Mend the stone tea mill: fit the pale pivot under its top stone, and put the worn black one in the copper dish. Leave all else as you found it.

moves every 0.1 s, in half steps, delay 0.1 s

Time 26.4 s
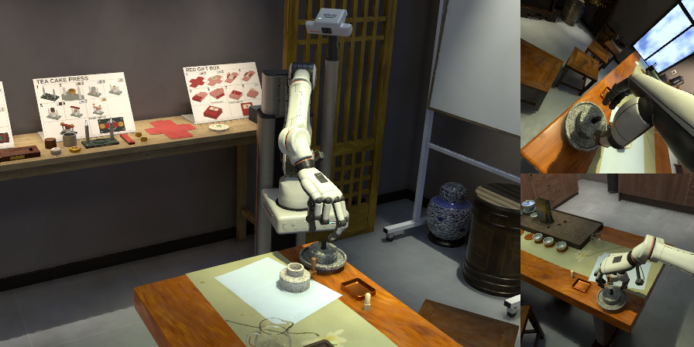C521 R553702663498599488568493427061t521523677i534605678m509605678r486557594l470556584e540609788

R497510499508500489500t500510500i500488500m500487500
R497516499509502491500t500510500i500487500m500488500
R497522499506502495500t500511500i500487500m500487500
R500524500503500496500t500512500i500494500m500494500
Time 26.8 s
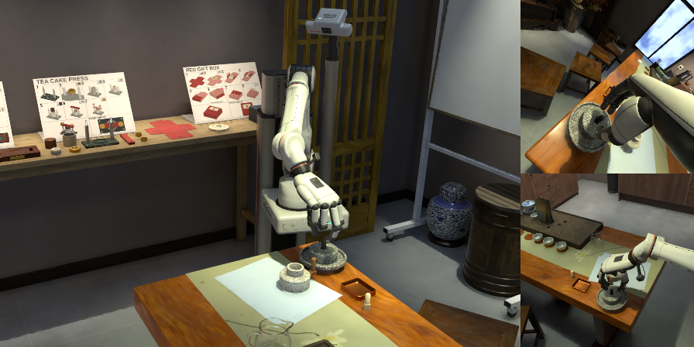C521 R553706662504600495567493426033t521535677i534589678m509589678r486557594l470556584e539610783

R501524502t500512500i500494500m500494500
R499520503i500499500m500499500
R498510501t500503499i500495499m500495499r500500499l500500499
Rt500502500i500498500m500498500r500499500l500499500
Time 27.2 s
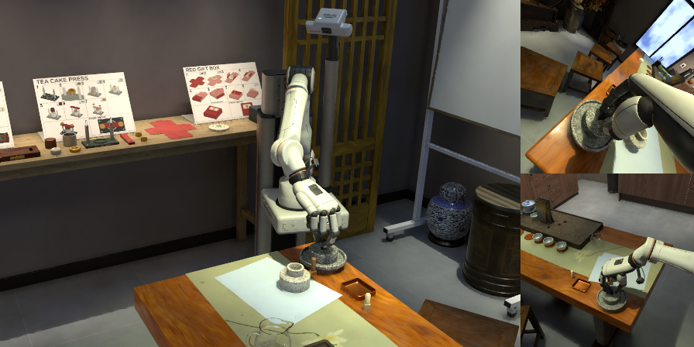C521 R553710663505600495567493426016t522546677i534584678m509584678r486557594l470556584e539611781

Rt500502499m500499499r499500500
Rt500506499i499499499m500499499r500500499l500500499
Rt500504500i500497500m500497500r500501500l501500500
Rt500503501i500495500m500496501
